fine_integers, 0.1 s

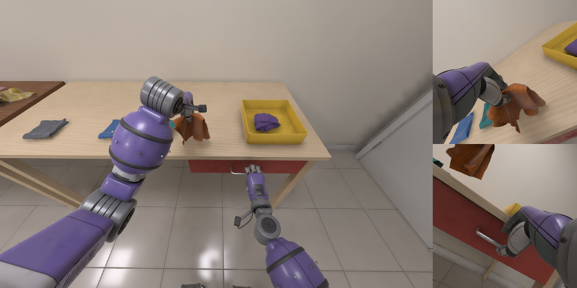R 481 -132 742, 71 0 -70, 70 0 71, 36, tips 15 21 124, 21 72 125, 4 72 125, -12 73 122. L 601 99 963, 24 0 -97, -97 0 -24, 3, tips 15 -38 124, 21 -55 126, 4 -55 125, -13 -50 122. Base. Head 0 48. Camera 172 0 1291, 67 0 -74, 0 -100 0
48094,-13223,74218,17593,17551,7347,3555,1488,2147,12437,2080,7195,12530,395,7210,12527,-1234,7283,12156,60149,9853,96332,-20903,20952,-2634,282,1511,-3752,12443,2126,-5524,12570,375,-5542,12511,-1272,-4984,12184,0,0,0,18,8372

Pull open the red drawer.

48694,-13224,73818,17595,17544,7336,3288,1488,2347,12437,2080,6995,12530,395,7010,12527,-1234,7083,12156,60152,9847,96324,-20904,20953,-2631,76,1521,-3967,12376,2110,-5373,12493,394,-5461,12482,-1201,-5018,12116,17,0,0,20,8370
